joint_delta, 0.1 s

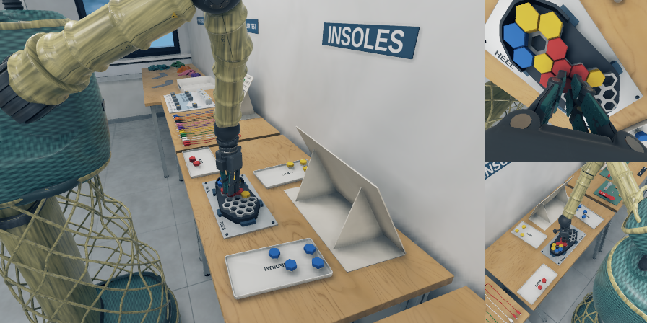R joints 120 29 24 125 -93 -36 53, 562 -196 70, -1 -1 -100, 48 -88 0, 13. Torso joints 807. Base. Camera 329 -1034 641, 28 84 -47, 94 -34 -4

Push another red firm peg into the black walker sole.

R496498499498497502502501
